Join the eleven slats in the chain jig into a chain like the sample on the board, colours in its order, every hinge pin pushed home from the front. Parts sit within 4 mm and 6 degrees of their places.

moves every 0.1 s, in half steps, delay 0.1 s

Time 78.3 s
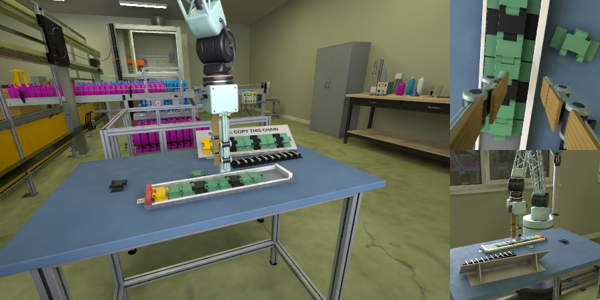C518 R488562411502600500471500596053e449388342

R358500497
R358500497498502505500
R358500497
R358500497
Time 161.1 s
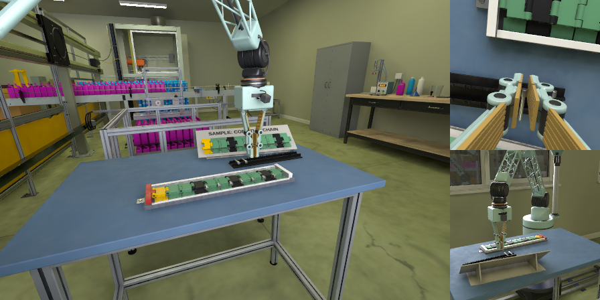C518 R524564442501600500405501469009e472409362

R438498404
R433498398497500503500
R433498396
R433500396
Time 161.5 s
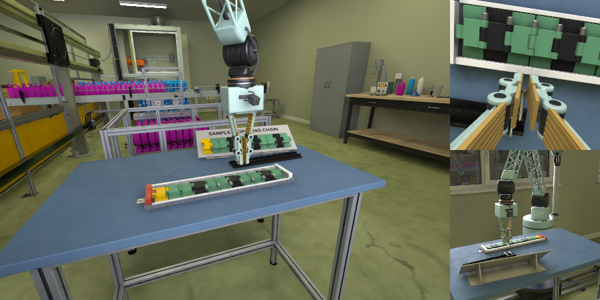C518 R512564423502600502405502469009e465397350

R435498397
R435498397
R433500396
R433506396
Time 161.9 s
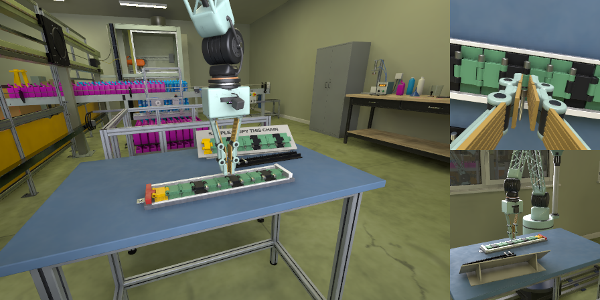C518 R499564402501600502405502469009e457388337

R436510399
R442520409
R450528423
R468526449
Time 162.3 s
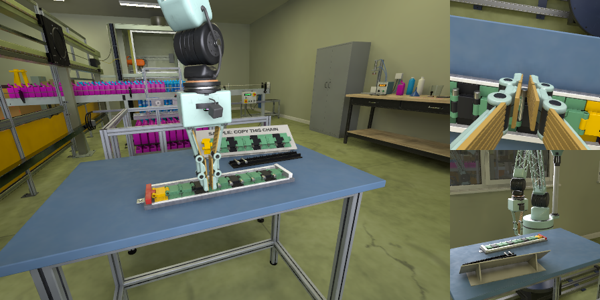C518 R485566381501600502405502469009e450382327

R482516473
R494506492
R499504498
hold
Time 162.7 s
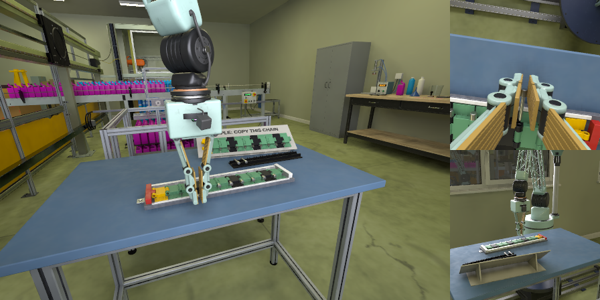C518 R481570374500600500405500469009e450381326

hold
R498504505
R497508508
R496508510
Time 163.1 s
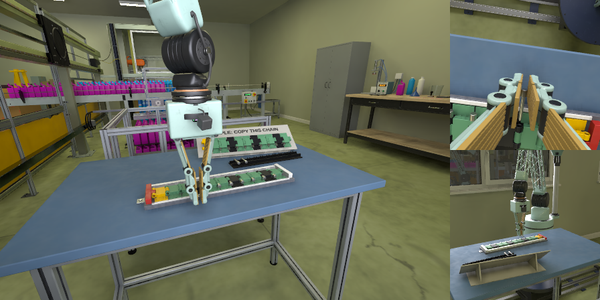C518 R481570374500600500405500469009e450382327

R495506513
R493502518502500499500
R492500523
R493498529
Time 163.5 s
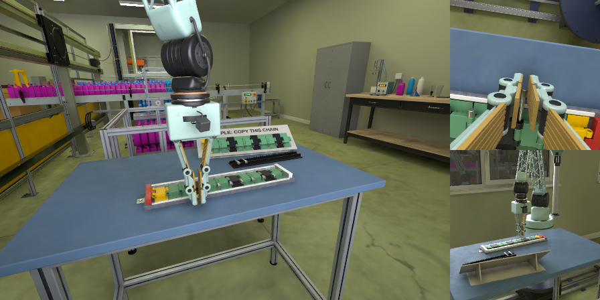C518 R479572377500600500405500469009e450383330

R491500534
R489500535
R490500532
R491500525
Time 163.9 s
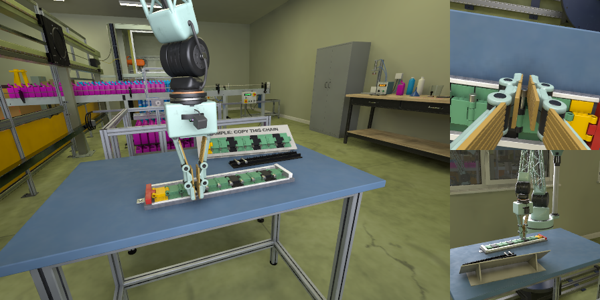C518 R477571383500600500405500469009e449384333

R494502516
R497500508
hold
hold
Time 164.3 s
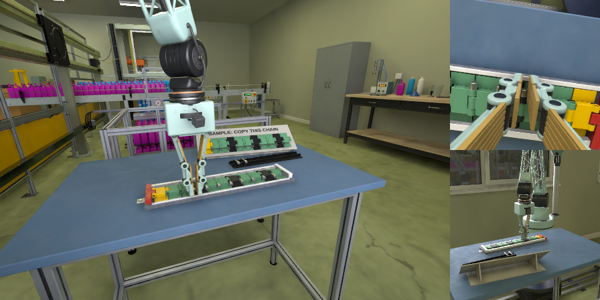C518 R476572387500600500405500469009e448385335

R501500502500500500515
R500500500500500500507
hold
hold
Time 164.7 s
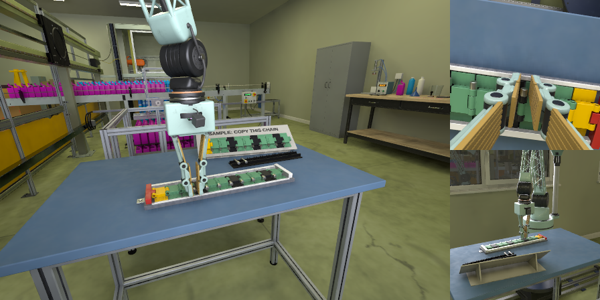C518 R476571387500600500405500469022e448384335

hold
hold
hold
hold
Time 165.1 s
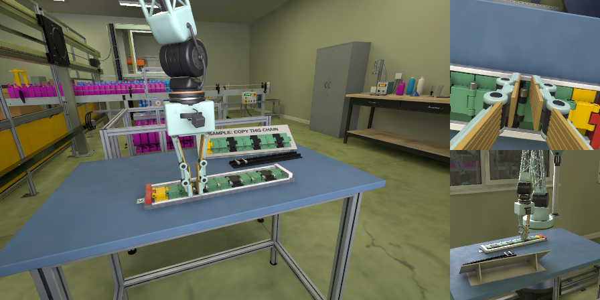C518 R476572387500600500405500469017e448384335

R502486499
R504470498
R505458502
R511462515
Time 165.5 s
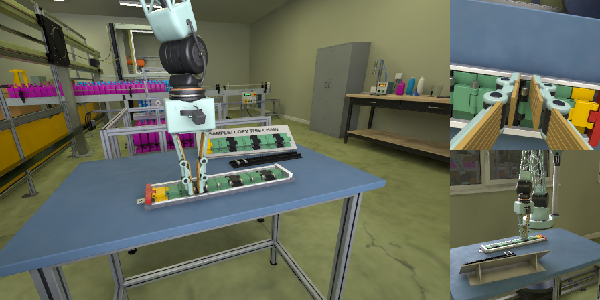C518 R476569386500600500405500469017e447383333

R527478539
R545494561
R560502581
R568500591
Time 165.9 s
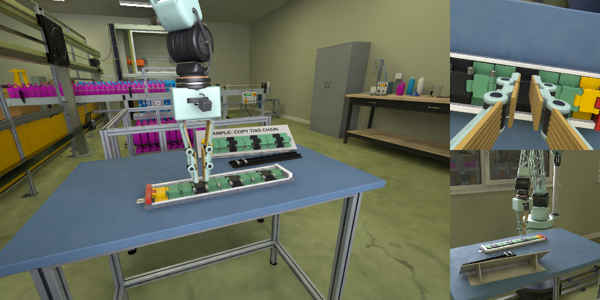C518 R482563394500600500405500469017e448383333

R573502595
R574504595
R574502595
R575500596
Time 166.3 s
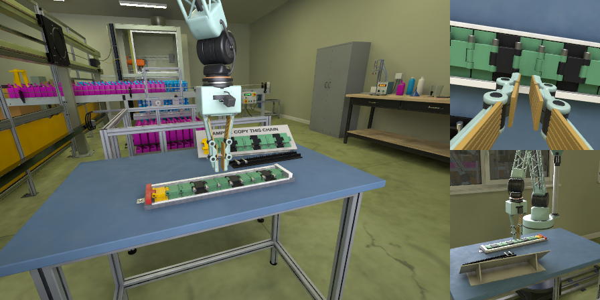C518 R498563415499600498405498469017e459394348

R575504596
R572506594
R566512585
R557518574
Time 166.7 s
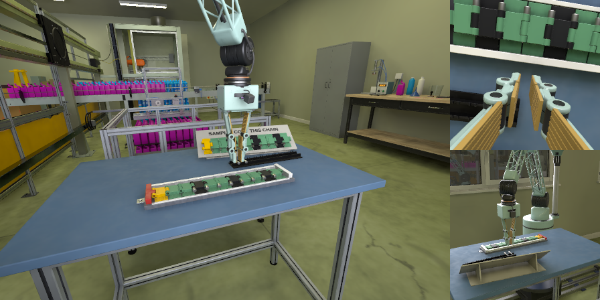C518 R513564434499600498405498469017e468405360

R538518549
R520512526
R506504508
hold
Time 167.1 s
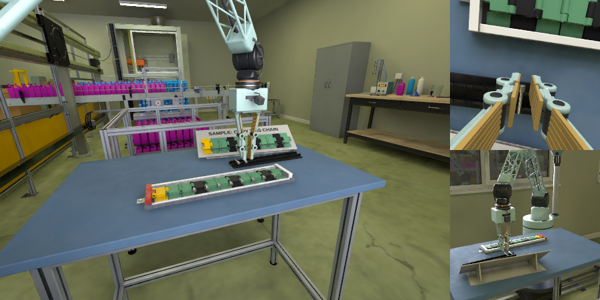C518 R520566443499600498405498469017e471410364

R500502500
hold
hold
hold
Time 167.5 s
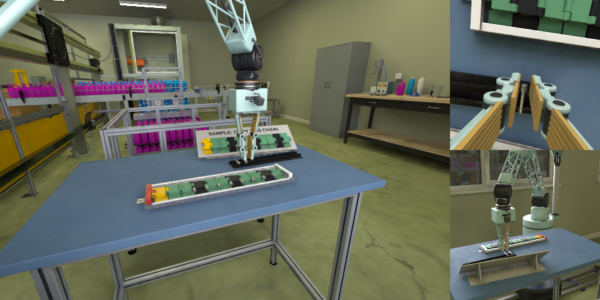C518 R520567443500600500405500469017e471410364

R500512500
R500522500
R503528501
R502522499
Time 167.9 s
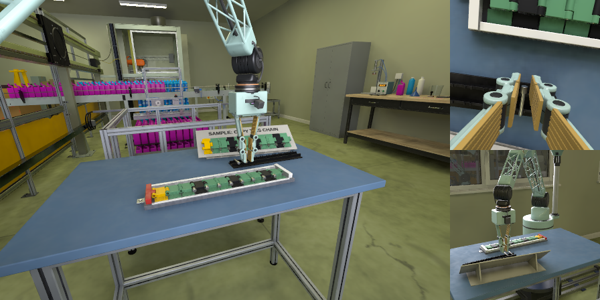C518 R520570443500600500405500469016e471411365

R500514500
hold
R500500500
hold
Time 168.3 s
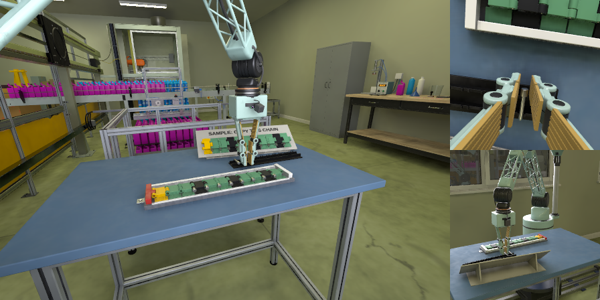C518 R520572443500600500405500469017e472412366

hold
R500500500500500500484
hold
hold
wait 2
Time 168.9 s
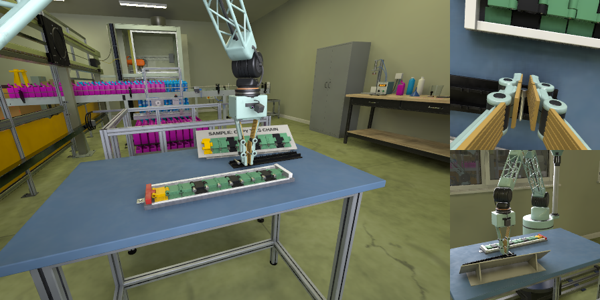C518 R520572443500600500405500469010e472412366

hold
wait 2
R500484500
R500468500
R495458493
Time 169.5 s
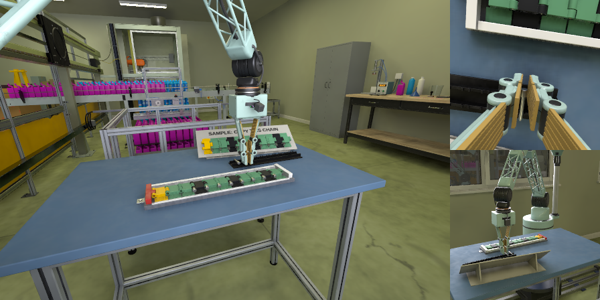C518 R520571443500600500405500469009e472412366

R489462485
R475476461
R458488437
R443500416
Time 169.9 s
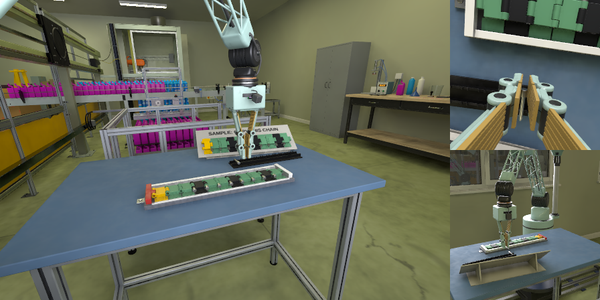C518 R516564438501600500405501469009e469406360

R433500402
R431498397
R431498397
R430498395
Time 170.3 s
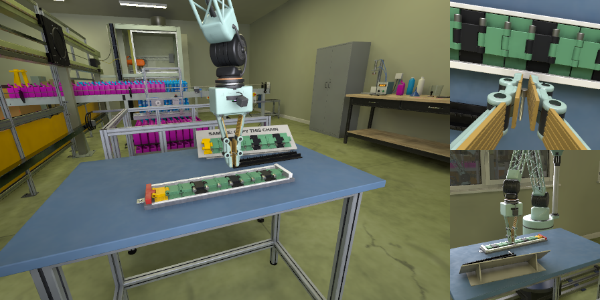C518 R503564418502600502405502469009e460395348

R431500397
R431500397
R429500398
R428504396
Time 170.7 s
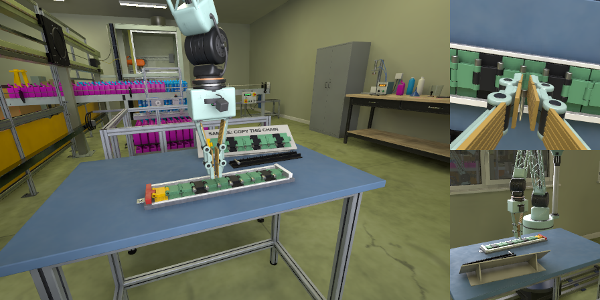C518 R489564396502600502405502469009e452386336

R431510399
R440520408
R449528424
R465526447
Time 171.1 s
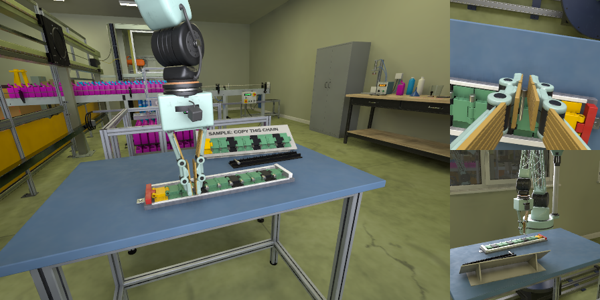C518 R475567376502600502405502469009e445380325

R482518473
R494506492
R499504498
hold
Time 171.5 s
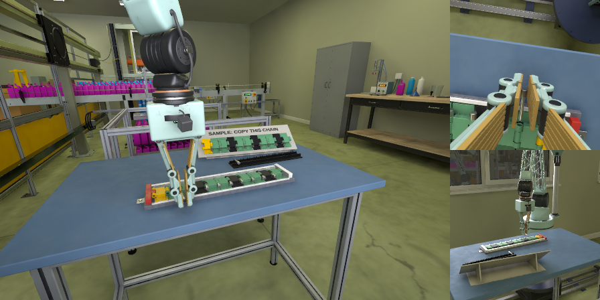C518 R471570371500600500405500469009e445380325

hold
R498504505500502500500
R497508508
R496508510
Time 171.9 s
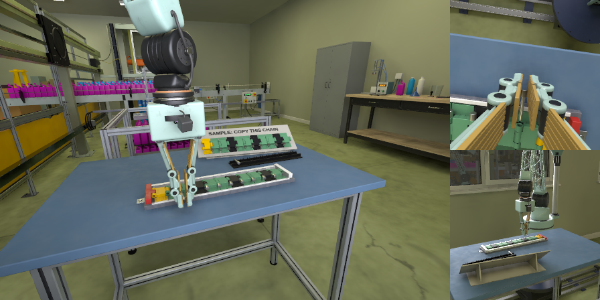C518 R471571371500600500405500470009e445380326

R495504513
R493500518
R492500523
R490500528
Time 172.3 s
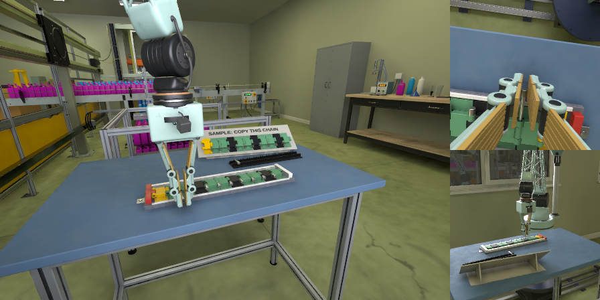C518 R470571375500600500405500470009e444381329

R490500532503500501500
R489500535
R490500532
R491502525
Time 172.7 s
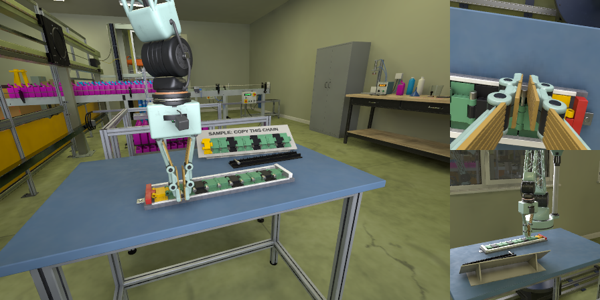C518 R468571382500600500405500470009e443382333

R494500518
hold
hold
R501500502503500501515
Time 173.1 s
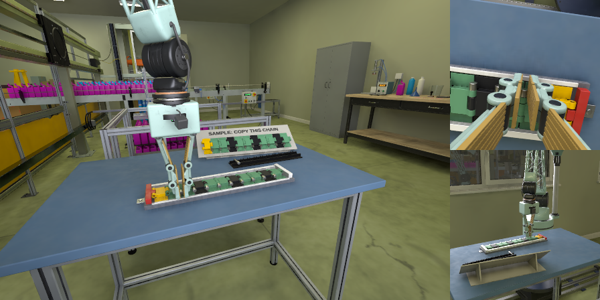C518 R467572384500600500405500470009e443383334

R502500499500500500507
hold
R500500500
hold
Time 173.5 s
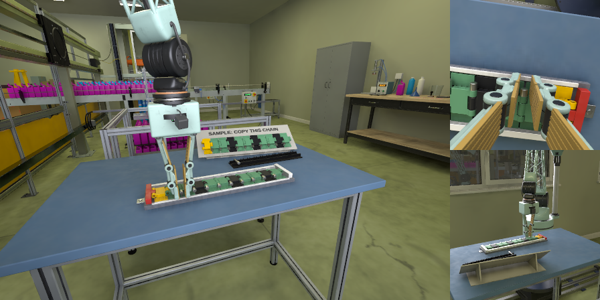C518 R467572384500600500405500470017e443383334

hold
hold
hold
R499486498
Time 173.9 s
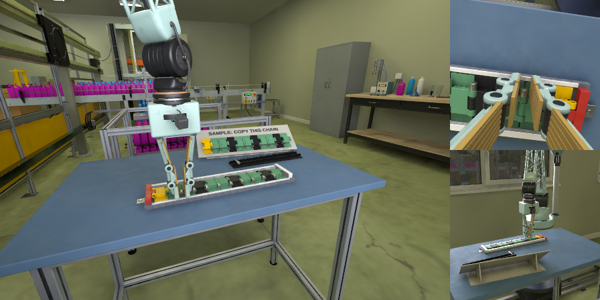C518 R467572384500600500405500470017e443383334

R501470497
R504460505
R511464517
R529478538
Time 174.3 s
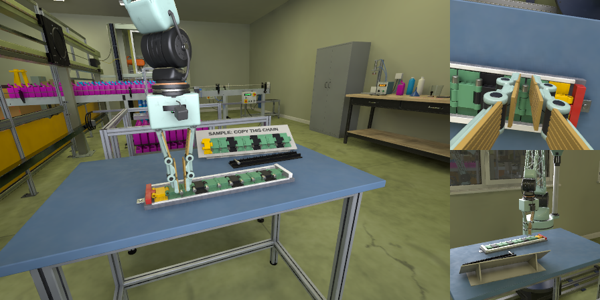C518 R468565384500600501405500470017e441380329

R549490560
R564502581
R573502591
R577502596
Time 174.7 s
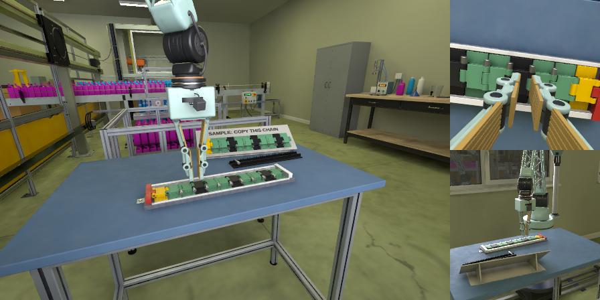C518 R478563397499600499405499470016e445383333

R577502596
R577502596
R578502598
R578504598
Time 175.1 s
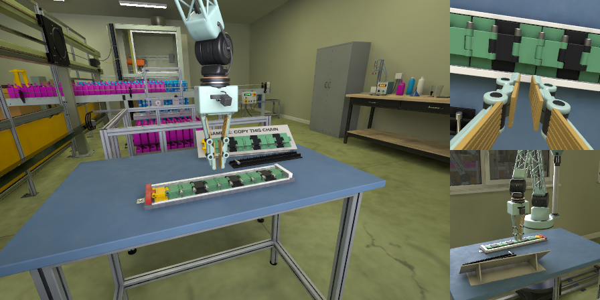C518 R494563417499600498405498470016e454392346

R577506596505498496500
R570514585
R559518573
R540516548
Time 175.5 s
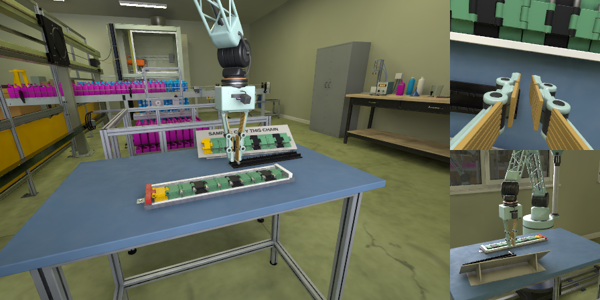C518 R510565437499600498405498469016e465405361

R522512526
R508504510
hold
hold
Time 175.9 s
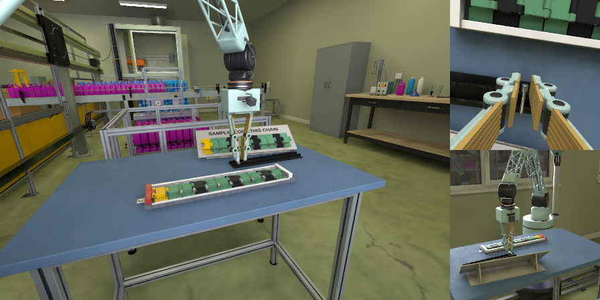C518 R513567441500600499405499469017e467407363

hold
R499512498
R497524499
R498528501
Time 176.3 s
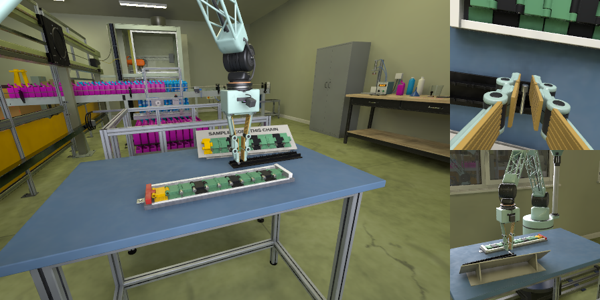C518 R513569441500600500405500469017e467407363

R500522500
R502512499
R500506500
hold
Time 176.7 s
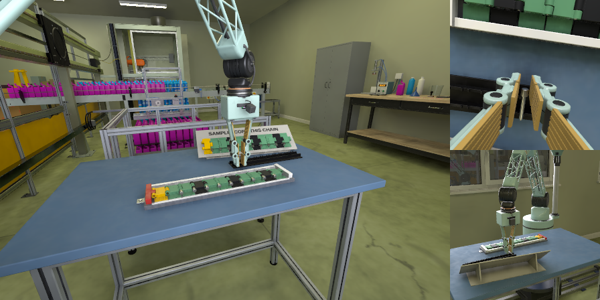C518 R513572441500600500405500469017e468409365

hold
hold
R500500500500500500484
hold
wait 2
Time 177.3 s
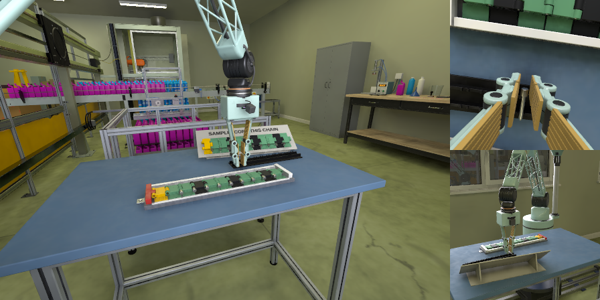C518 R513572441500600500405500469010e468409365

hold
hold
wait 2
R500486500
R499470498
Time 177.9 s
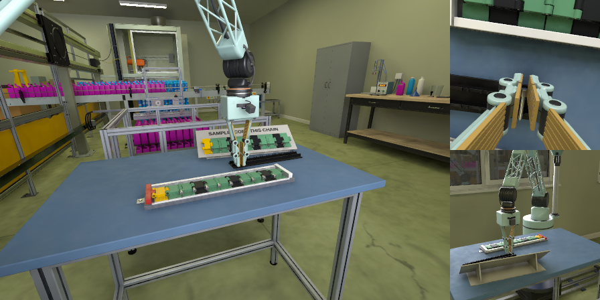C518 R513572441500600500405500469009e468409365

R495458493
R489460483
R472476460
R456490436
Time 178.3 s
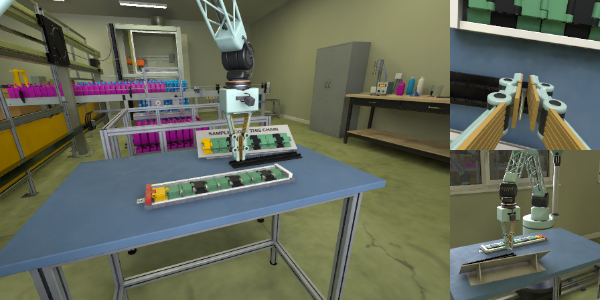C518 R512565439501600501405501469009e465405361

R442500414
R433498402
R429498398
R428498396
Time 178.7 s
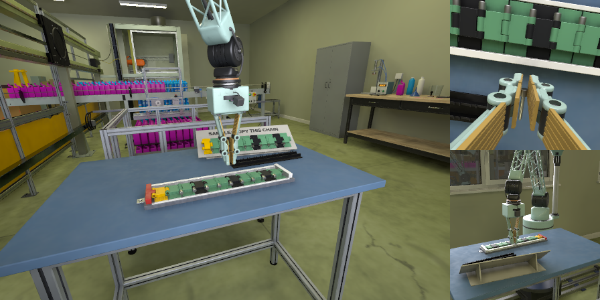C518 R499564421502600502405502469009e456392346

R428500396
R427500394
R428500396
R428500396
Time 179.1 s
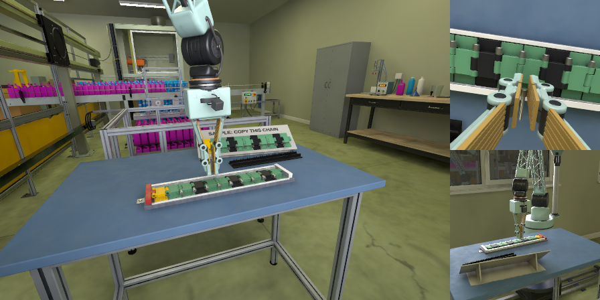C518 R486564402502600503405503469009e450386337

R428504396
R430510399
R435520408495500504500
R445528421
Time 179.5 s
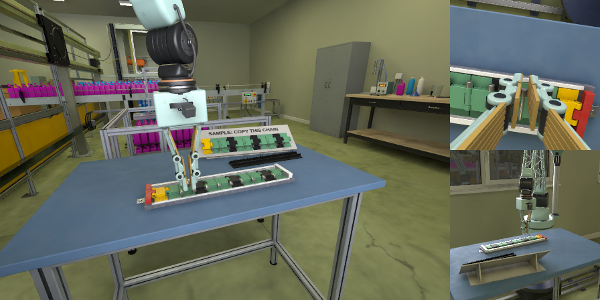C518 R471565380502600502405502469009e441379325

R465526447
R482516473
R494508492
hold
